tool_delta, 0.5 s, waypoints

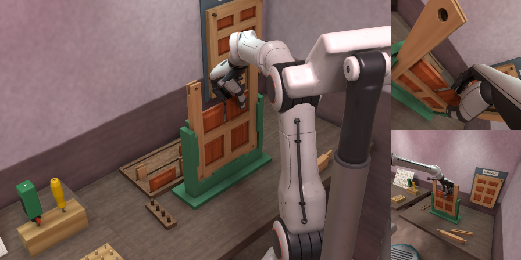R 89 818 1411, 30 94 18, -65 7 76, 47, tips 22 32 177, 34 100 178, 9 100 178, -14 57 94, -30 55 85. Base. Camera 1133, -3 55 83, 100 5 0

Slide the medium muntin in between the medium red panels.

R510535437509494500500t499500500i499501500m500500500r500500500l500500500
